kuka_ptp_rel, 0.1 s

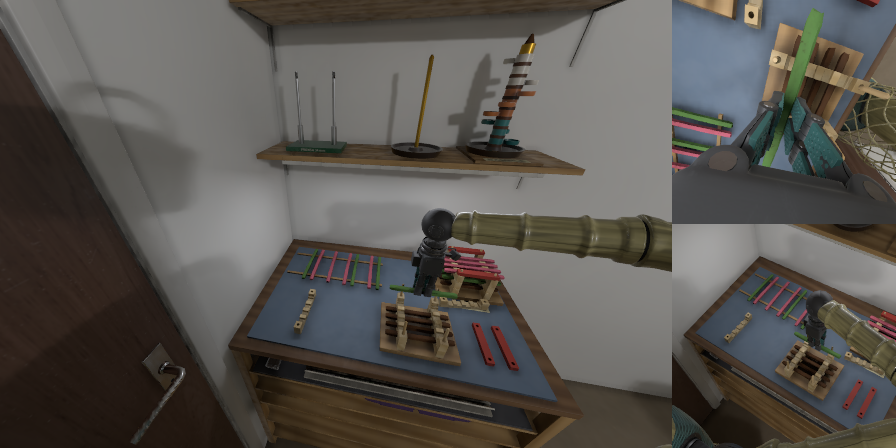R joints 124 65 53 122 -81 -79 -21, 610 -334 165, 0 -1 -100, -95 30 0, 13. Torso joints 671. Base. Camera 140 -10 694, 86 -9 -51, -11 -99 0

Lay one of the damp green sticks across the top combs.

PTP_REL {A1 -1.42, A2 -0.09, A3 -0.47, A4 0.07, A5 -1.39, A6 1.31, A7 0.37}
GRIP(11.7)
SET_torso({t1 1.9})
